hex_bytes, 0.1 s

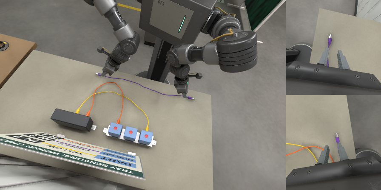R -145 693 504, -51 86 5, 13 2 99, 28. L 340 693 394, 48 86 -15, -28 -1 -96, 28. Base. Camera 759, 11 88 47, 99 -13 0

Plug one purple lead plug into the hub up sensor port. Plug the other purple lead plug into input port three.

7FB8298047DE7FF82DBEA81D7D781E82580A7D3BEA800800800
